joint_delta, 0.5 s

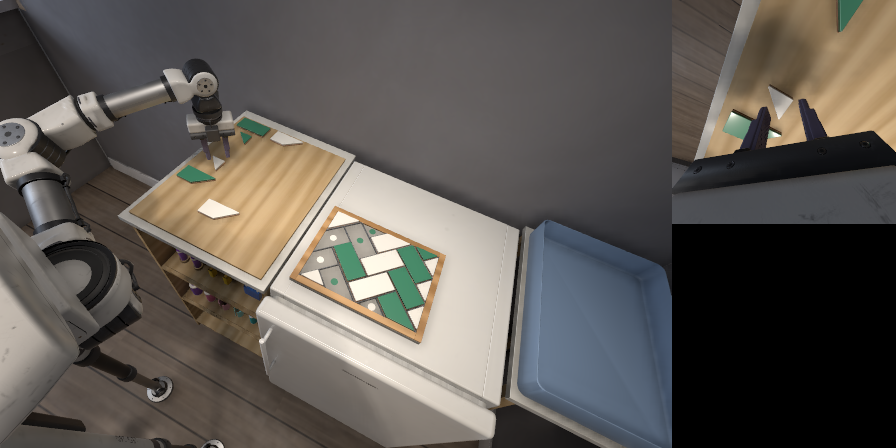R joints -83 101 79 100 77 99 102, 663 267 900, 0 0 -100, 86 -51 0, 40. Torso joints 504. Base. Camera 302 -382 1537, 52 31 -80, 65 -75 13

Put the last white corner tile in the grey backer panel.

R499495506504507495499500
